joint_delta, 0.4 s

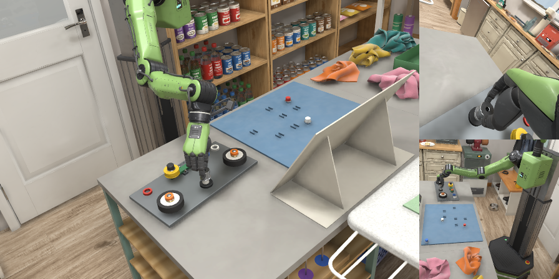R joints 35 39 60 -80 59, 547 -587 68, 0 0 -100, 22 -98 0, 14, tips 10 25 125, 19 64 126, 7 45 70, -10 41 63. Torso joints 697. Base. Camera 1098 -1326 760, -48 69 -54, 85 51 -12

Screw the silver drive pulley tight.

R501500500499500505t504496500i496505500m500500499r500500500 B500500500
